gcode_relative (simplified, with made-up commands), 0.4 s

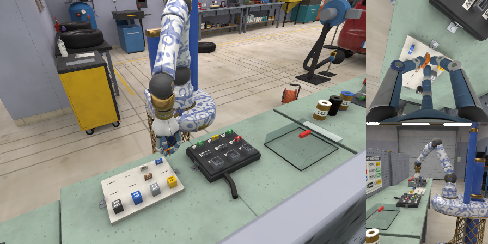R 395 -227 962, 0 -1 -100, 100 0 0, 13, tips 0 -14 147, 12 8 147, -12 7 147. Base. Camera 916 -417 1450, -74 37 -56, 47 88 -4

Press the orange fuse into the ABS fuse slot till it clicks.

G91 G1 X17.1 Y95.3 Z-0.1 A0.6 B-0.2 C0.5 S10.4
